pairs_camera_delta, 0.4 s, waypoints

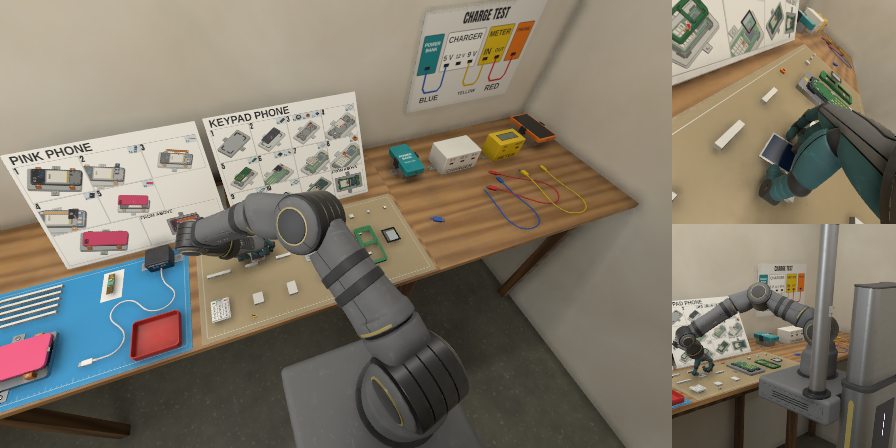R -214 86 814, -6 50 86, 94 -26 21, 25, tips 13 13 91, 13 65 92, 5 36 62. Base. Camera 692, 0 -62 -78

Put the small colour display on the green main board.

position x=+0 y=+0 z=+0 rotation rx=+0.0 ry=-0.2 rz=+0.2 grip=-6 thumb thumb_x=+1 thumb_y=+5 thumb_z=+0 index index_x=+1 index_y=-5 index_z=+0 middle middle_x=+0 middle_y=+0 middle_z=-1
